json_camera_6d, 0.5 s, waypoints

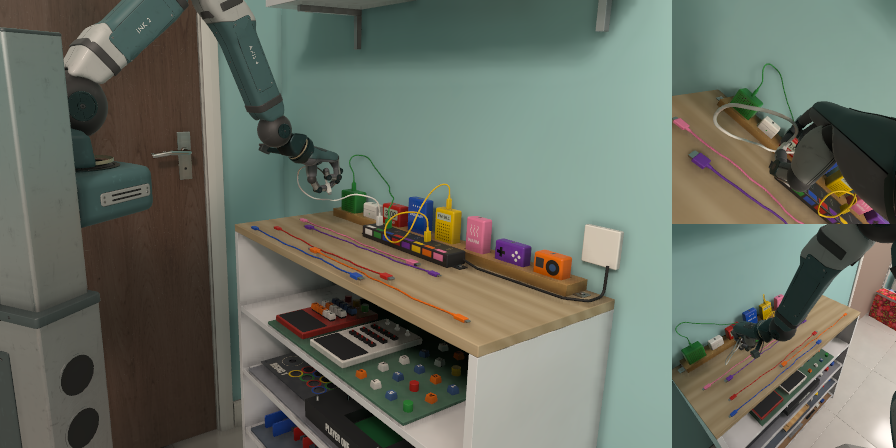R -15 -84 1428, 21 86 47, 75 -45 49, 2, tips 18 34 107, 18 57 108, 7 45 63. Base. Camera 376, 1 -97 -24
{"arm": {"position": [-0.015, -0.084, 1.428], "rotation": [-0.629, -0.247, 0.737, 0.748, -0.452, 0.487], "gripper": 0.002, "thumb": [0.018, 0.034, 0.107], "index": [0.018, 0.057, 0.108], "middle": [0.007, 0.045, 0.063]}, "base": [0.000, 0.000, 0.000]}

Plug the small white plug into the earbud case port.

{"arm": {"position": [0.039, -0.088, 1.485], "rotation": [-0.591, -0.334, 0.734, 0.781, -0.465, 0.418], "gripper": 0.001, "thumb": [0.020, 0.049, 0.098], "index": [0.021, 0.043, 0.099], "middle": [0.007, 0.045, 0.062]}, "base": [0.000, 0.000, 0.000]}
